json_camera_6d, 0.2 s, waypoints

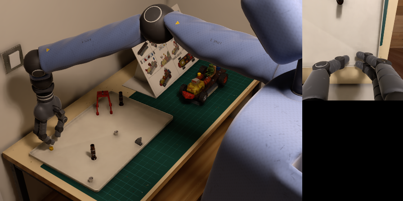R -375 135 1663, 2 81 59, -64 47 -61, 18, tips 0 -21 177, 15 19 178, -15 19 178. Base. Camera 1151, -1 -80 -59
{"arm": {"position": [-0.375, 0.135, 1.663], "rotation": [0.771, 0.364, -0.523, -0.637, 0.466, -0.615], "gripper": 0.018, "thumb": [0.000, -0.021, 0.177], "index": [0.015, 0.019, 0.178], "middle": [-0.015, 0.019, 0.178]}, "base": [0.000, 0.000, 0.000]}

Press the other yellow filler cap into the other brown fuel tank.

{"arm": {"position": [-0.391, 0.151, 1.661], "rotation": [0.775, 0.368, -0.514, -0.632, 0.468, -0.618], "gripper": 0.018, "thumb": [0.000, -0.021, 0.177], "index": [0.015, 0.020, 0.178], "middle": [-0.015, 0.019, 0.179]}, "base": [0.000, 0.000, 0.000]}
